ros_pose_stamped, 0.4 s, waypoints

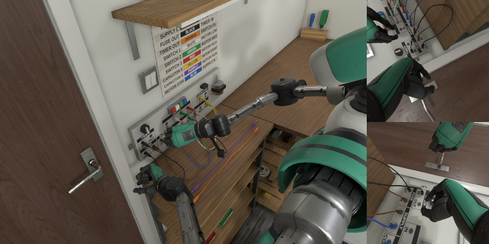R 562 156 202, 86 -13 -49, 20 98 8, 8, tips 15 30 124, 16 63 125, 6 43 73, -10 41 64, -22 39 57. L 514 367 169, 72 54 -43, -53 83 16, 8, tips 15 -30 125, 16 -63 126, 6 -43 74, -10 -40 66, -22 -39 60. Base. Camera 26 596 831, 56 -54 -63, -74 -66 -9
right_pose: {position: {x: 0.5618, y: 0.1558, z: 0.2021}, orientation: {x: 0.104, y: 0.858, z: -0.017, w: 0.503}}
right_gripper: {position: 0.0076}
right_thumb: {thumb_x: 0.0152, thumb_y: 0.0304, thumb_z: 0.1242}
right_index: {index_x: 0.0157, index_y: 0.0628, index_z: 0.1254}
right_middle: {middle_x: 0.0065, middle_y: 0.0431, middle_z: 0.0728}
right_ring: {ring_x: -0.0098, ring_y: 0.0412, ring_z: 0.0636}
right_little: {little_x: -0.0217, little_y: 0.0392, little_z: 0.0575}
left_pose: {position: {x: 0.5138, y: 0.3667, z: 0.1693}, orientation: {x: -0.199, y: 0.823, z: 0.213, w: 0.487}}
left_gripper: {position: 0.0078}
left_thumb: {thumb_x: 0.0152, thumb_y: -0.0303, thumb_z: 0.1246}
left_index: {index_x: 0.0156, index_y: -0.0631, index_z: 0.1257}
left_middle: {middle_x: 0.0059, middle_y: -0.0432, middle_z: 0.0737}
left_ring: {ring_x: -0.0100, ring_y: -0.0404, ring_z: 0.0661}
left_little: {little_x: -0.0216, little_y: -0.0392, little_z: 0.0597}
base: {forward: 0.0000, left: 0.0000, turn_left: 0.000}

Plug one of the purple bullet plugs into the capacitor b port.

right_pose: {position: {x: 0.5199, y: 0.0079, z: 0.1796}, orientation: {x: 0.247, y: 0.790, z: -0.051, w: 0.559}}
right_gripper: {position: 0.0079}
right_thumb: {thumb_x: 0.0151, thumb_y: 0.0305, thumb_z: 0.1242}
right_index: {index_x: 0.0153, index_y: 0.0624, index_z: 0.1254}
right_middle: {middle_x: 0.0065, middle_y: 0.0433, middle_z: 0.0739}
right_ring: {ring_x: -0.0098, ring_y: 0.0402, ring_z: 0.0657}
right_little: {little_x: -0.0212, little_y: 0.0390, little_z: 0.0597}
left_pose: {position: {x: 0.4853, y: 0.2996, z: 0.1566}, orientation: {x: -0.334, y: 0.749, z: 0.200, w: 0.536}}
left_gripper: {position: 0.0071}
left_thumb: {thumb_x: 0.0153, thumb_y: -0.0297, thumb_z: 0.1249}
left_index: {index_x: 0.0155, index_y: -0.0629, index_z: 0.1256}
left_middle: {middle_x: 0.0058, middle_y: -0.0434, middle_z: 0.0738}
left_ring: {ring_x: -0.0100, ring_y: -0.0406, ring_z: 0.0658}
left_little: {little_x: -0.0214, little_y: -0.0392, little_z: 0.0597}
base: {forward: 0.0000, left: -0.0001, turn_left: 0.000}
